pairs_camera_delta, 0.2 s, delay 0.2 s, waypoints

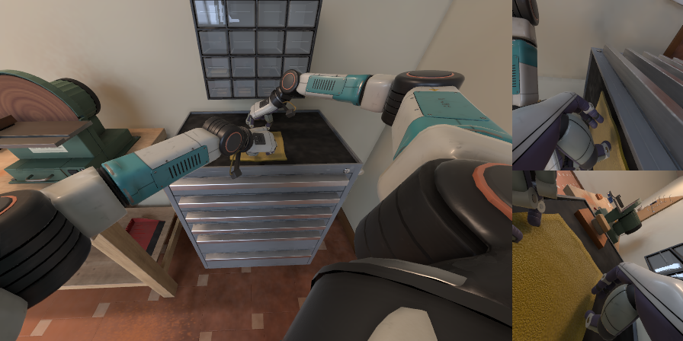R 12 -171 705, -3 51 86, -100 -5 -1, 29, tips 15 26 121, 23 70 123, 6 70 122, -9 31 78, -18 32 70. L 16 -63 584, -7 12 99, -97 22 -10, 32, tips 15 -25 122, 23 -71 123, 6 -71 123, -9 -31 78, -18 -32 70. Camera 362, 0 -75 -66

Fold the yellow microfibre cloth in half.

R: position x=+0 y=+3 z=+2 rotation rx=+0.0 ry=-0.4 rz=+0.3 grip=+2 thumb thumb_x=+0 thumb_y=-2 thumb_z=+0 index index_x=+0 index_y=+1 index_z=+0 middle middle_x=+0 middle_y=+1 middle_z=+0 ring ring_x=+0 ring_y=+0 ring_z=-1 little little_x=+1 little_y=+0 little_z=+0 | L: position x=+1 y=+2 z=+0 rotation rx=+0.0 ry=+0.7 rz=+0.0 thumb thumb_x=+0 thumb_y=+0 thumb_z=+0 index index_x=+0 index_y=-1 index_z=+0 middle middle_x=+0 middle_y=+0 middle_z=+0 ring ring_x=+0 ring_y=+0 ring_z=+0 little little_x=+1 little_y=+0 little_z=+0
